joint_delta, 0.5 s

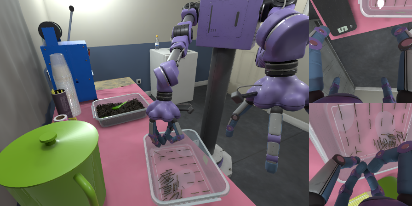R joints 66 -18 11 14 -74 47, 804 7 832, 24 8 -97, 96 -15 23, 8, tips 0 -15 178, 34 0 132, 0 13 178, 9 0 162. L joints 56 3 55 42 -137 136, 762 348 984, 5 20 -98, 1 -98 -20, 195, tips 0 110 179, 110 0 179, 0 -110 179, -110 0 179. Camera 1220 286 1276, -71 -53 -46, -59 81 -1

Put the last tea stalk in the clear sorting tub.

R436500631519412515505t500497501i500500500m500502501r500500500 L500500501500499500500
